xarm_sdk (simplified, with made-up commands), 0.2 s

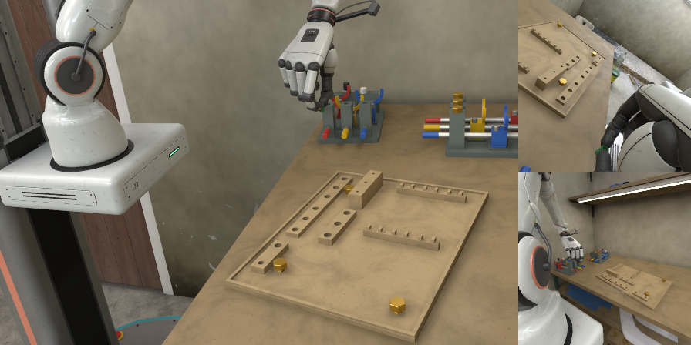R 461 311 115, -1 -5 -100, -20 -98 5, 0, tips 25 51 154, 26 79 156, 9 64 89, -14 61 80, -31 59 72. Base. Camera 798 -847 541, -36 83 -42, 93 34 -13
arm.set_servo_cartesian([461.5, 311.2, 115.1, 177.1, -0.1, -11.5])
arm.set_gripper_position(0)
arm.move_thumb(24.8, 51.2, 153.6)
arm.move_index(26.2, 78.9, 156.1)
arm.move_middle(9.3, 63.9, 89.2)
arm.move_ring(-14.5, 60.6, 79.8)
arm.move_little(-31.4, 59.4, 72.2)
base.move(0.0, 0.0, 0.0)

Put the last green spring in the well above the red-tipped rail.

arm.set_servo_cartesian([457.9, 356.1, 118.1, 177.5, -0.1, -7.0])
arm.move_thumb(25.6, 56.7, 151.4)
arm.move_index(27.2, 73.0, 153.2)
arm.move_middle(9.3, 64.1, 89.2)
arm.move_ring(-13.9, 60.1, 80.4)
arm.move_little(-30.9, 59.3, 72.0)
base.move(-0.2, -0.2, 0.0)
